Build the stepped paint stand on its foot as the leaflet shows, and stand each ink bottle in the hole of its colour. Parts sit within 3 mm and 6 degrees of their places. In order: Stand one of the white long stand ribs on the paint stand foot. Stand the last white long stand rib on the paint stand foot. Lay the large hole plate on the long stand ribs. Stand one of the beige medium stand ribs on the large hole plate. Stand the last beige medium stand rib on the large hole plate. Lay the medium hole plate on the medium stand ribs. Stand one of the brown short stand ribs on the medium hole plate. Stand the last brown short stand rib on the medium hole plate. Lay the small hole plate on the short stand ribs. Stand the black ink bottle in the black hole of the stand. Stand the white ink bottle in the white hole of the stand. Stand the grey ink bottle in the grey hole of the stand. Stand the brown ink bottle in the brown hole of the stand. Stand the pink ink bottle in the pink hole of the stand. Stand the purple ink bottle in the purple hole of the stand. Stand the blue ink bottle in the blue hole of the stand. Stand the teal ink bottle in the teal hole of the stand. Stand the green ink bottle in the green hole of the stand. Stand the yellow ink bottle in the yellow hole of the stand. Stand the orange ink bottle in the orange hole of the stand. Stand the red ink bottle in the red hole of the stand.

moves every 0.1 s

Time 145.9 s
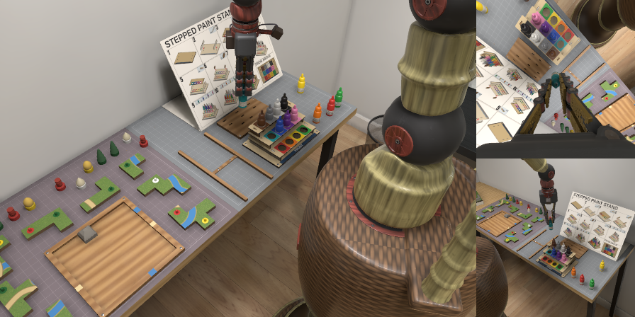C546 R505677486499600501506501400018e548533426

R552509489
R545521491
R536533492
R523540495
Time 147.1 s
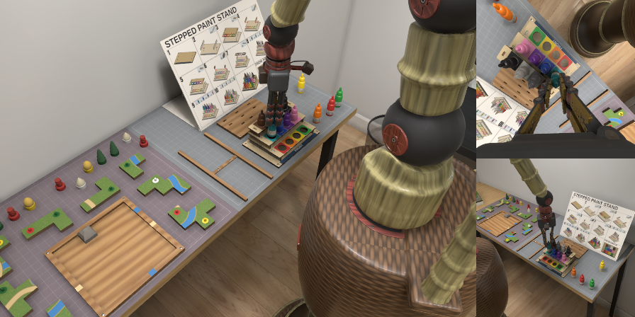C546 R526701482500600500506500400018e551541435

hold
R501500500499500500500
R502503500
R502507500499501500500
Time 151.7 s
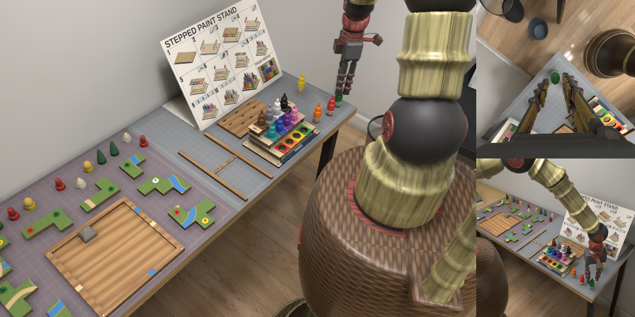C546 R585712534500600499506499400032e582563467

R501511499
hold
hold
R501498499
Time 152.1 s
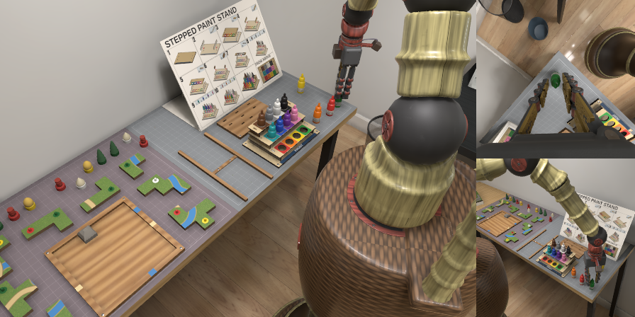C546 R585715534500600500505500400030e582564467

hold
hold
hold
hold
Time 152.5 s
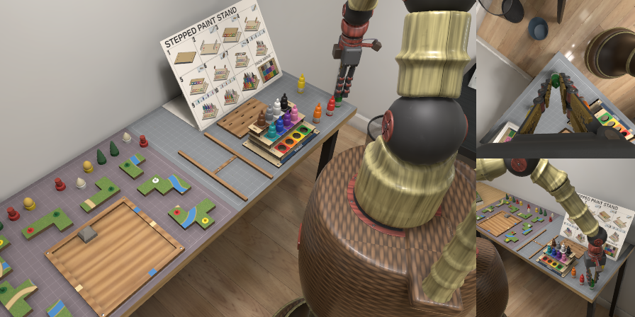C546 R585715534500600500505500400018e582565468

R500488499500500500496
R500476499
R500461499
R499454495
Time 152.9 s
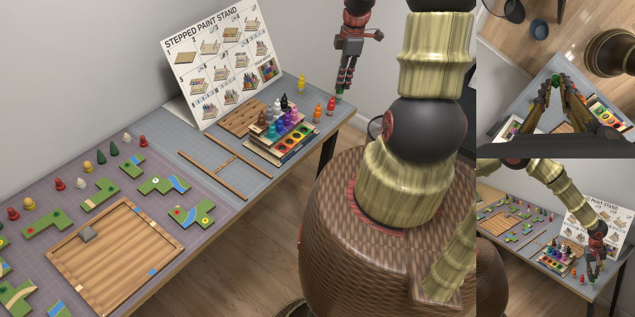C546 R585707534500600500505500400018e582559464

R492455488
R484463479
R475476469
R469487462
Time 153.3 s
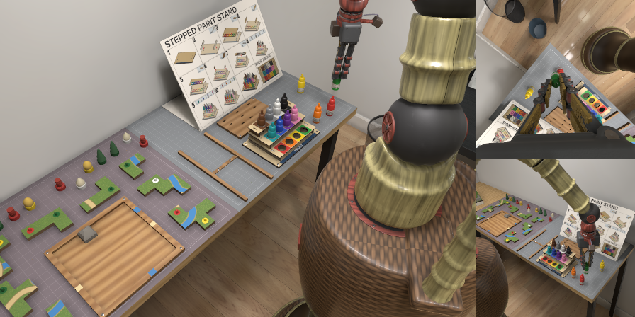C546 R577691525501600501505501400018e579547453

R467497458
R467502459
R467506459
R467508459
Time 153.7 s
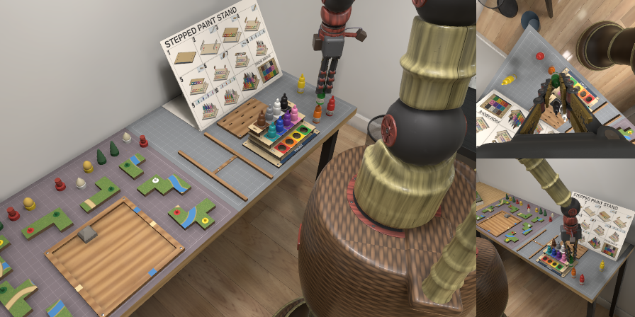C546 R563693508501600501505501400018e572541445

R468511461
R472514465
R482518476
R492519488
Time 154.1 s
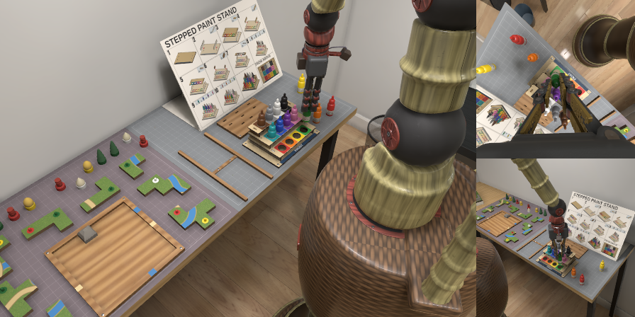C546 R552700495501600500505500400018e565541441

R498518496
R500513499500500501500
R501507499
R501502499
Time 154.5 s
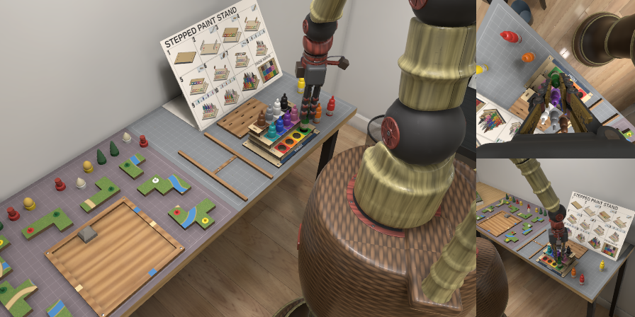C546 R552706495500600500505500400018e564545445

hold
R500499499
hold
R501499499
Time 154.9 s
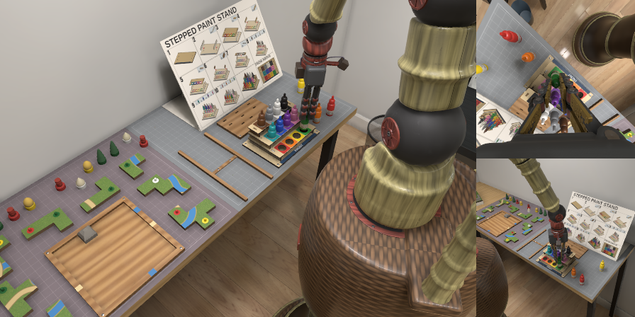C546 R552706495500600500505500400018e564545445

hold
R501501499499499500500
R501504499
R501508499499500500500
R501511499
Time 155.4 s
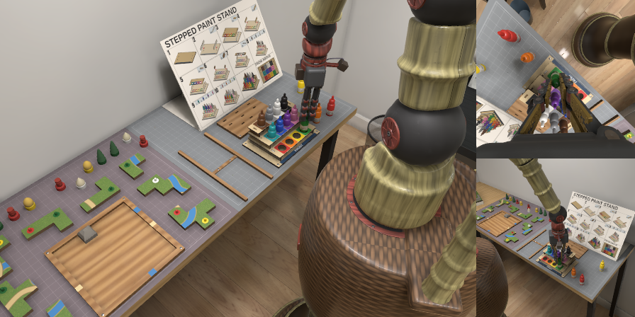C546 R552708495500600499506499400018e564547447

R501512499
R501511498
R501507498
R501503499500500500510
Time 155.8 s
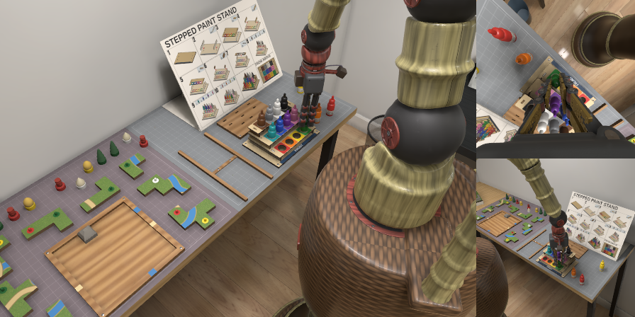C546 R552713495500600498506498400018e563551450

R501500499500500500508
R501500499
hold
hold
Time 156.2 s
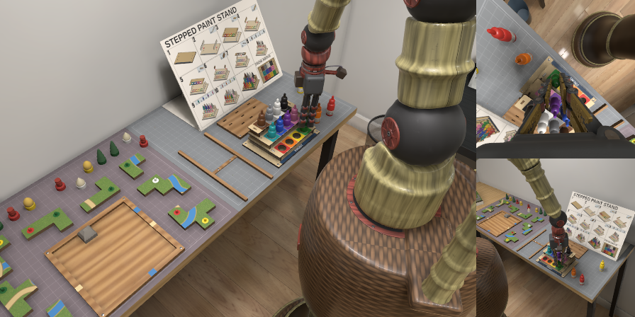C546 R552714495500600498506498400019e563551450

hold
R500498499
hold
hold
hold
